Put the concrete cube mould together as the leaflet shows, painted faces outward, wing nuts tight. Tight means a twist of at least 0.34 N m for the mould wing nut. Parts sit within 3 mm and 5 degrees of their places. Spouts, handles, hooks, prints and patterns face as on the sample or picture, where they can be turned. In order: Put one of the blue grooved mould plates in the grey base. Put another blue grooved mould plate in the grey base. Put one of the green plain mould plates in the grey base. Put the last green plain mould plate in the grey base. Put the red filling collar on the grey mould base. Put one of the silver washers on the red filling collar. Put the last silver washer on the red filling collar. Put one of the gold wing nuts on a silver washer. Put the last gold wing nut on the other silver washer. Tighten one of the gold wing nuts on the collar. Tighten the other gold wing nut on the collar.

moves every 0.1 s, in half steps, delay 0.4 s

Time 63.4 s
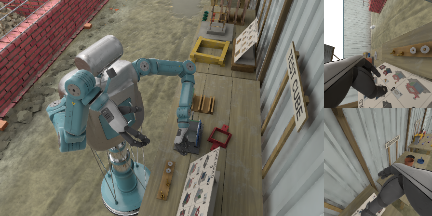C548 R483653372570565530521521405096t515488623i521606624m504606625e416684381 L531804447548577457564503577018t515477624i516430626m507457575e533739550

L514506597500454500500
L514504597502452499500
L514504597502452499500
L514504597500452500500
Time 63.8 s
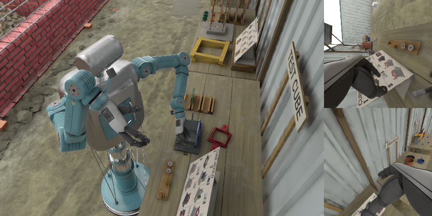C548 R483653372570565530521521405096t515488623i521606624m504606625e416684381 L535805468559577474538502593018t515477624i516430626m507457575e526733566

L515506596500450500500
L516506598503450501500
L516506598503450501500
L517506600502450499500
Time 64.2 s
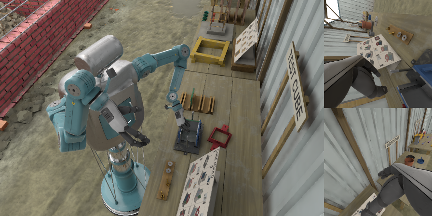C548 R483653372570565530521521405096t515488623i521606624m504606625e416684381 L538806490564577496504502600018t515477624i516430626m507457575e526721569

L517506600502452499500
L516508598503454501500
L516508598503454501500
L519508599503454501500
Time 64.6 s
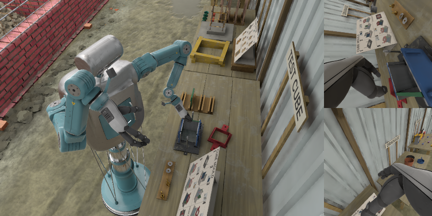C548 R483653372570565530521521405096t515488623i521606624m504606625e416684381 L541806511561577518469502595018t515477624i516430626m507457575e528714568

L519508599502456499500
L519508599502458499500
L518510597501460502500
L518512597501462502500
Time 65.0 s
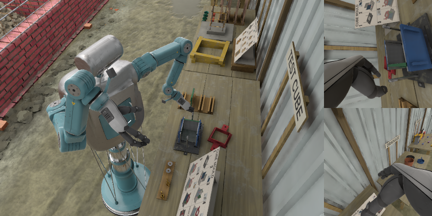C548 R483653372570565530521521405096t515488623i521606624m504606625e416684381 L544808533551577538439501579018t515477624i516430626m507457575e528709567

L518514597502464499500
L516516598502468499500
L515518594501472502500
L515520588501474502500
